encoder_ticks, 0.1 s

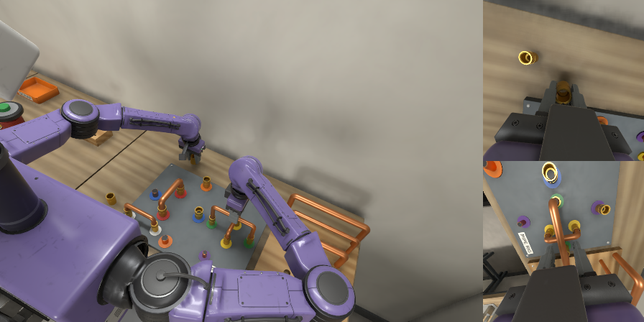R joints 87 72 88 125 -60 -106 -2, 413 -265 1005, 0 -1 -100, 100 -2 0, 38. L joints 85 3 71 50 -68 -77 70, 638 24 898, 18 0 -98, -1 -100 0, 28. Torso joints 824. Base. Camera -39 -369 1741, 66 18 -73, 40 -91 14
3041,2868,3053,3471,1363,847,2024,38,3011,2085,2859,2618,1271,1173,2850,28,824,0,0,2048

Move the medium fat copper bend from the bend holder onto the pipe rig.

3061,2931,3058,3427,1395,826,1927,39,3075,2176,2843,2819,1267,1164,2928,0,824,0,0,2048
